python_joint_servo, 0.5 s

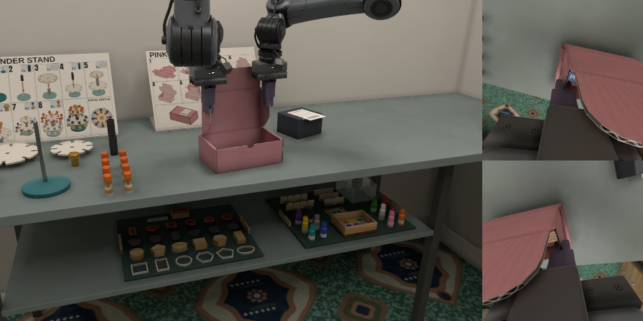R joints 31 20 -57 82 -80 -55 130, 398 -96 172, 3 0 -100, -2 -100 0, 2. L joints -1 2 -22 92 -16 -89 40, 397 96 172, 3 1 -100, 3 -100 -1, 2. Torso joints 704. Base. Camera -782 527 522, 84 -38 -38, -41 -91 1
right.servo_j([0.540, 0.347, -0.992, 1.423, -1.394, -0.953, 2.268])
right.gripper.move(0.002)
left.servo_j([-0.019, 0.034, -0.375, 1.612, -0.286, -1.554, 0.690])
left.gripper.move(0.002)
torso.move(0.704)
base.move(0.000, 0.000, 0.000)

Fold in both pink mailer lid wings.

right.servo_j([0.537, 0.573, -1.485, 1.724, -0.434, -1.123, 1.948])
right.gripper.move(0.000)
left.servo_j([0.028, 0.438, -0.979, 1.736, 0.207, -1.169, 0.906])
left.gripper.move(0.000)
